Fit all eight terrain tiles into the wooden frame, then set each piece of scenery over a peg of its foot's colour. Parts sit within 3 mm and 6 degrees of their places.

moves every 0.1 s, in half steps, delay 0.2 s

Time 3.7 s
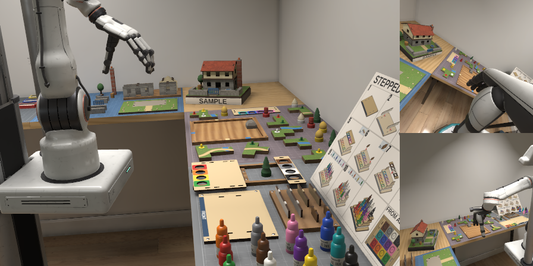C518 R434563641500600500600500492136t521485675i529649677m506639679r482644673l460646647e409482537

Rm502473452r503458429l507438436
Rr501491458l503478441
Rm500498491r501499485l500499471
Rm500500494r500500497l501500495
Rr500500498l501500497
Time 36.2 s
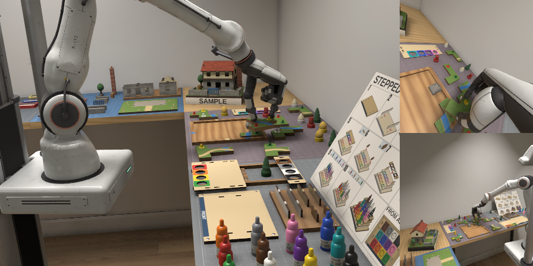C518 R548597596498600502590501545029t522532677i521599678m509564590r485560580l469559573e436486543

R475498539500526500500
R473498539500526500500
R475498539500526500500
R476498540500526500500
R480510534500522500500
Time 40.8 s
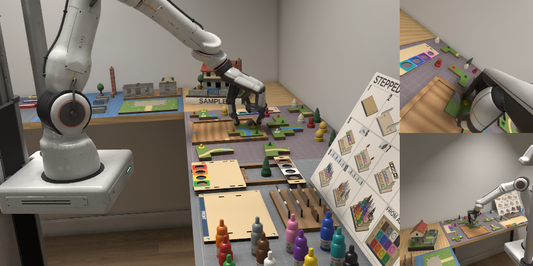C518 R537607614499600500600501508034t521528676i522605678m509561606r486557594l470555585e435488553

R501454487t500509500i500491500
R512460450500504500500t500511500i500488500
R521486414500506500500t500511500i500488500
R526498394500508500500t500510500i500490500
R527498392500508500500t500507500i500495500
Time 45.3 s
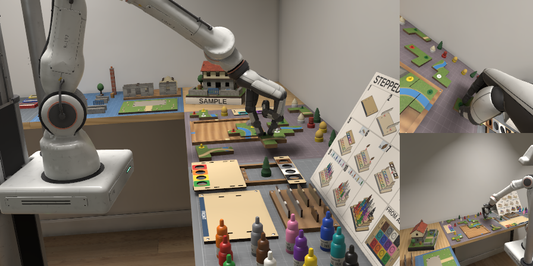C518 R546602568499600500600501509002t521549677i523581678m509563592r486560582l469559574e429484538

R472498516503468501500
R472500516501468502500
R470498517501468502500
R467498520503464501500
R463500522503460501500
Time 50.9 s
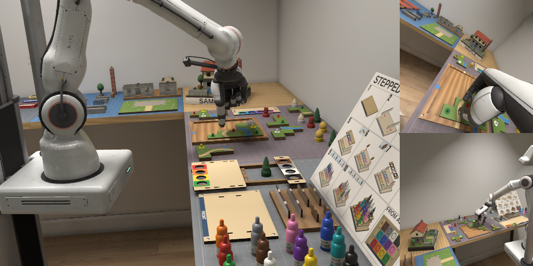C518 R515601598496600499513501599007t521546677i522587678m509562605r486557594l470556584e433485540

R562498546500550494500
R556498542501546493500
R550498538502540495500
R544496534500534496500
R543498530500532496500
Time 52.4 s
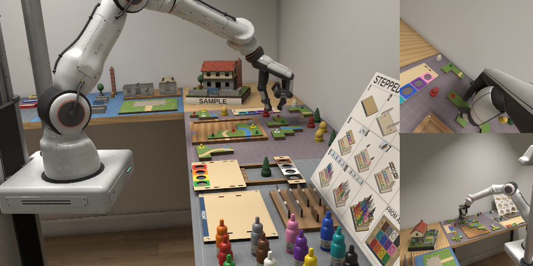C518 R564601633498600501599502516007t521546677i522587678m509562605r486557594l470556584e454501565

R501530502i499500500
R497512499499500498500
hold
hold
hold
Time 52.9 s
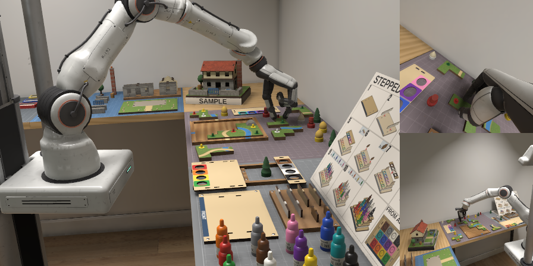C518 R568610636499600500600501506007t521546677i522586678m509562605r486557594l470556584e459506570

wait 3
Rt500504500i500497500
Rt500506500i500495500
hold
Rt500506500i501494500
Rt500501500i500499500
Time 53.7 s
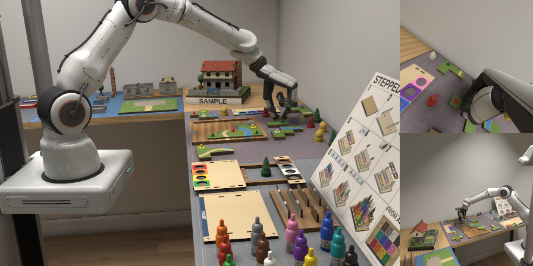C518 R568610636499600500600501506001t521550677i522583678m509562605r486557594l470556584e459506570

Rt501505498i501495498m500500499r500500498l500500499
Rt501507497i501493497m500499495r500500496l500500496
Rr500500496l501500496
Ri501493498m500500495r500500496l501501496
Rm500500495r500500496l501501497
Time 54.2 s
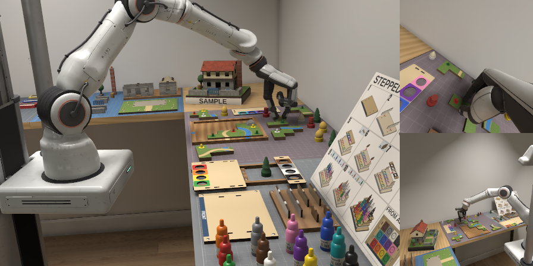C518 R568610636499600500600501506000t521551677i522583678m509562603r486557591l470556582e459506570

Rr500500496l500501497
R497494499m500500496r500501496l500501497
R497470499m500500496r500501496l500501497
R493444499500494500500
R476436499502472499500m500501496r499501497l500501498
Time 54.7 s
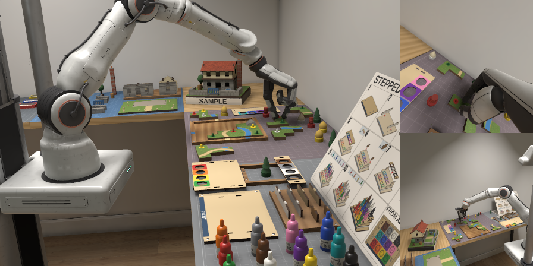C518 R567609636499600500600501506000t521551677i523583678m509562596r486558585l470558577e459506570

R459450500500454500500
R454472499501450502500
R457490500503452501500r500502499
R461498499503454501500
R461498499503456501500
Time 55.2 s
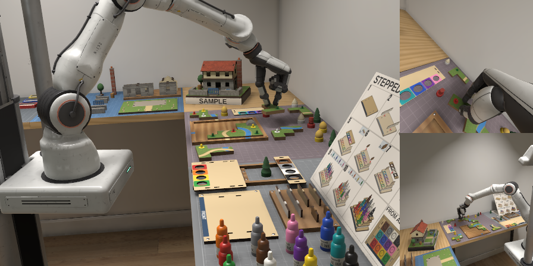C518 R559597636499600500592501538001t521551677i523583678m509563592r486559582l469559574e452498563

R462498498501458502500
R462498498502456504500
R459498500503454503500
R459498500503454503500
R455498501502450504500
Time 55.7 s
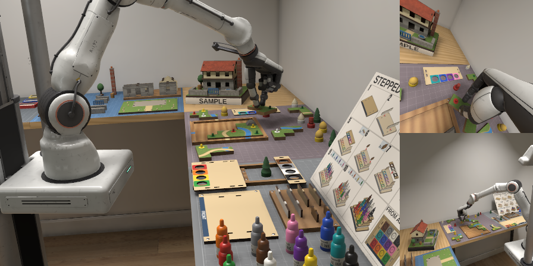C518 R549597637499600500568501573001t521551677i523583678m509563592r486560582l469559574e449495558

R451498501502446504500
R448498500502442504500
R444498501502436504500
R445504503502438504500
R457518500502452504500
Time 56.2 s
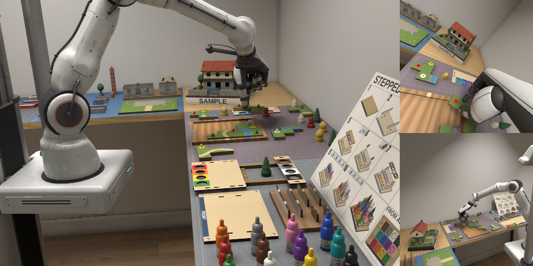C518 R536597638499600500523500597001t521551677i523583678m509563592r486560582l469559574e450495556

R471532499500470504500
R487532499500486504500
R495522498
R498510496
hold
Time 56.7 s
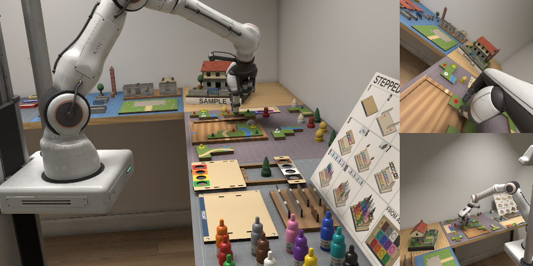C518 R528603638497600500492500600001t521551677i523583678m509563592r486560582l469559574e454498559

hold
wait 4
R497498499
R496502502501500497500
R496504502
R496506502
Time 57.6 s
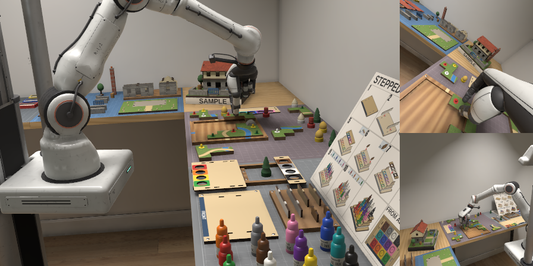C518 R528604638497600500492500600001t521551677i523583678m509563592r486560582l469559574e455499559

R497508499
R497508499
R497508499
R497506499
R500504500
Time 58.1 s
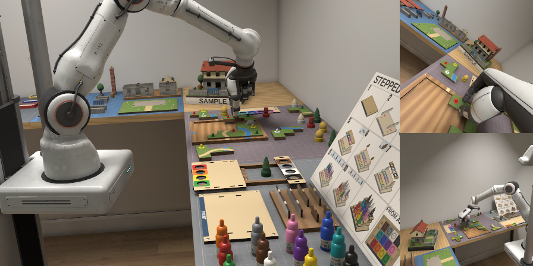C518 R528606639498600500492500600001t521551677i523583678m509563592r486560582l469559574e455499559

R500502500
R500502500
hold
hold
hold
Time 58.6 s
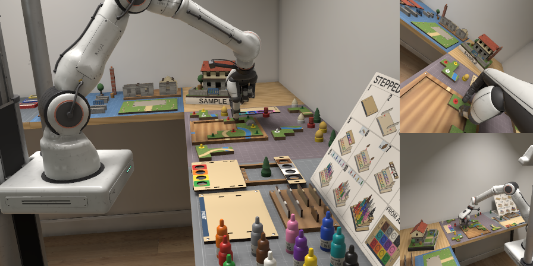C518 R528608639497600500492500600001t522550677i523582678m509563592r486560582l469559574e456500560

Rt500507498i501494498
Rt500504499i500497499m500500503r500499502l501499502
Rt500499499i500501499l501498505
Rt499497500i499504500m500499511r500497509l501497509
Rt499496500i499505500m500499506r500499506
Rr500499504l500499506
Ri500501500m500500503r500500503
Rr500500503
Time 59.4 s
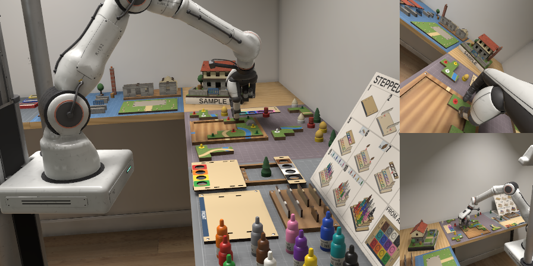C518 R528608639498600500492500600005t521548677i522585678m509562601r486558589l470556582e456500560

hold
Rm499500503r500500502
hold
R497492499
R497468499
R502444495
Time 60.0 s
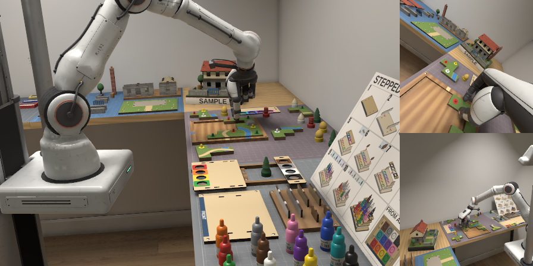C518 R528608639498600500492500600007t521546677i522586678m509562605r486557593l469556585e456500560

R518432486
R539436473499502498500
R563454459
R582474447
R591486443500502500500
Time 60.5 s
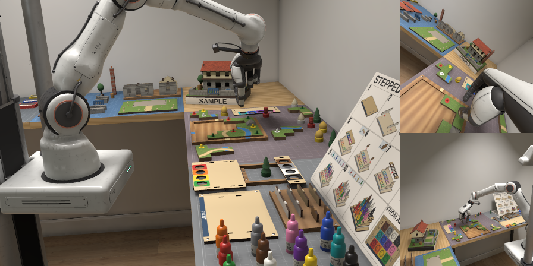C518 R534593635499600500493500600007t521546677i522586678m509562605r486557593l469556585e454498557

R587488444
R570488454
R547492468
R522496485
R504498494
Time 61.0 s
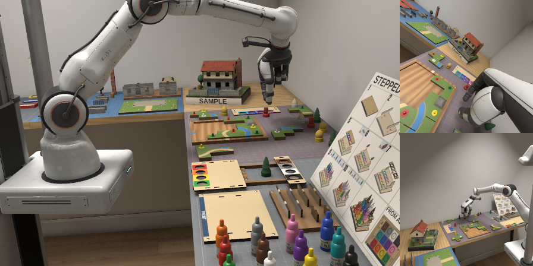C518 R556590622498600501493499600007t521546677i522586678m509562605r486557593l469556585e468507554

hold
hold
B500501500
B500508500
B500520500
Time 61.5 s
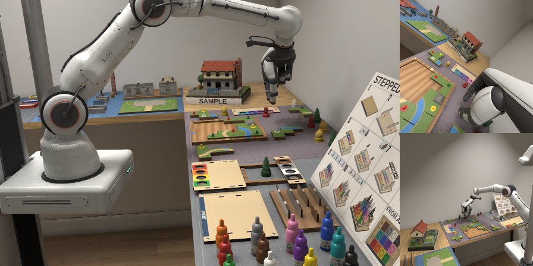C518 R558590621499600500493500600007t521546677i522586678m509562605r486557593l469556585e470508554

B501534500
B501546500
B501554500
B501559500
B502560500
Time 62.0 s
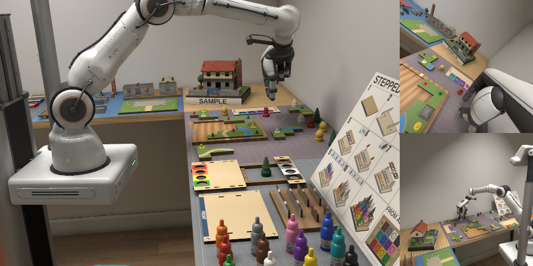C518 R559590637499600501494499600007t521546677i522586678m509562605r486557593l469556585e471508567

B501559501
B501555501
B501548500
B501538500
B500525500
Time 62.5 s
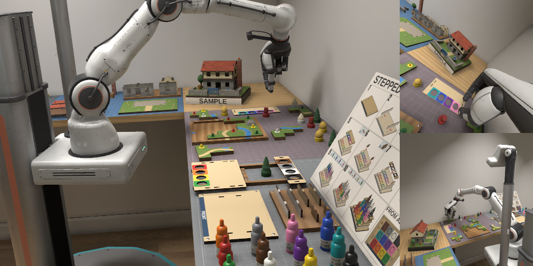C518 R562590667499600500493500600007t521546677i522586678m509562605r486557593l469556585e474508600

Rm499500500 B500512500
hold
hold
Ri501500500
hold
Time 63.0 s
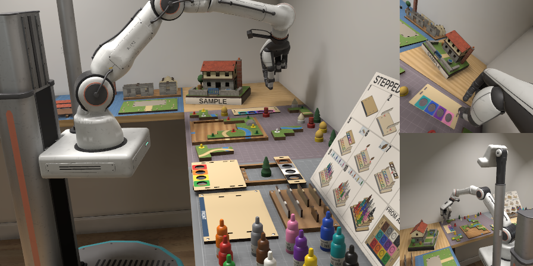C518 R563590679499600500493500600007t521546677i522586678m508562605r486557593l469556585e475508612

hold
Rm499500500
hold
hold
R517512489m499500500
R540528477i500501500
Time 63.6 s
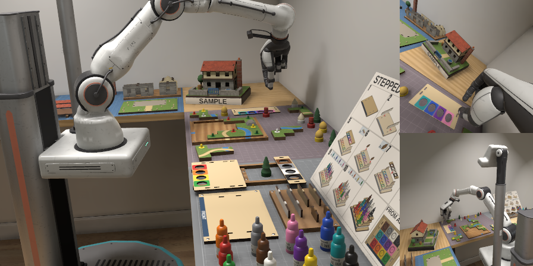C518 R563590679499600500493500600007t521546677i524586678m507562606r486557593l469556585e475508612

R562546468i501501500
R573554461m499500500
R564558465i501501500
R546552475
R523540488i501501501
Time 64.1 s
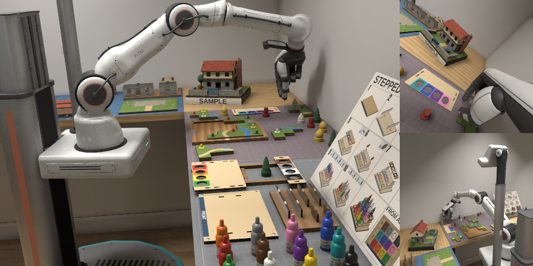C518 R578601672498600500493500600007t521546677i525586678m506562606r486557593l469556585e486521611

R507528495m499499499
R499512498
hold
Rm499500500
hold
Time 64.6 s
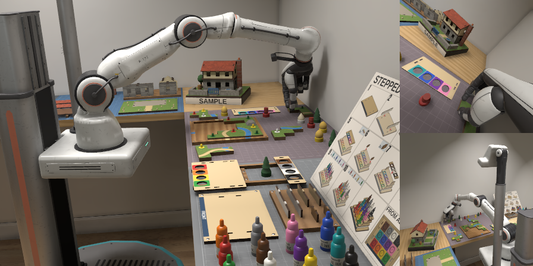C518 R583609670499600500493500600007t521546677i526586679m505562606r486557593l469556585e492530611

Ri499501499
Rm499500500
hold
Ri501502501m498500500
Ri502502501
Ri502502501
Rt500503500i499500500m501499499
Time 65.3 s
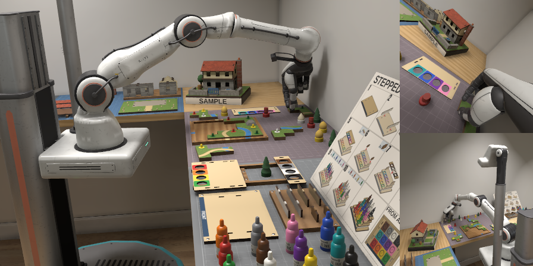C518 R583609669499600500493500600006t521546677i526585678m504562606r486557593l469556585e492530611

Rt501506500i498497500
Rt500506500i497497500m502499499
Rt500505500i498497500m502500500
Rt500502500i498496500
Ri498500500m502500500
